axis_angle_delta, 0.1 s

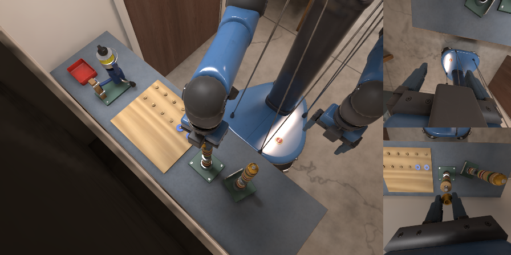R 602 18 303, 0 0 -100, -21 98 0, 25. L 338 240 222, 0 0 -100, 0 -100 0, 94. Base. Camera 759 162 892, -25 -30 -92, -70 72 -5

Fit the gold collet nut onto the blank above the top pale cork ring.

right position: -0.4 -0.1 0.0; gripper: 1.6
left position: 0.0 0.0 0.0
base: 0.0 0.0 0.0
